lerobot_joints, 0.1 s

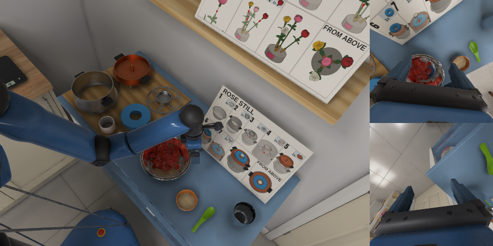R joints 19 -1 112 0 -102 -1, 438 -343 96, 15 -5 -99, 32 95 0, 94. L joints -19 25 93 0 -110 169, 570 47 182, 14 -4 -99, -49 -87 -3, 94. Torso joints 754. Base. Camera 251 -295 1050, 33 44 -83, 85 -52 6
{"right_j1.pos": 19.4, "right_j2.pos": -0.6, "right_j3.pos": 112.3, "right_j4.pos": 0.1, "right_j5.pos": -102.4, "right_j6.pos": -0.6, "right_grip.pos": 100, "left_j1.pos": -18.7, "left_j2.pos": 25.0, "left_j3.pos": 93.3, "left_j4.pos": 0.0, "left_j5.pos": -109.9, "left_j6.pos": 169.1, "left_grip.pos": 100, "t1.pos": 754.2, "forward.pos": 0.0, "left.pos": 0.0, "turn_left.pos": 0.0}

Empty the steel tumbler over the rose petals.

{"right_j1.pos": 18.9, "right_j2.pos": -0.9, "right_j3.pos": 113.0, "right_j4.pos": -0.1, "right_j5.pos": -102.6, "right_j6.pos": -0.1, "right_grip.pos": 100, "left_j1.pos": -18.3, "left_j2.pos": 24.6, "left_j3.pos": 94.0, "left_j4.pos": 0.3, "left_j5.pos": -110.1, "left_j6.pos": 168.8, "left_grip.pos": 100, "t1.pos": 754.2, "forward.pos": -7.6, "left.pos": 21.1, "turn_left.pos": -0.5}
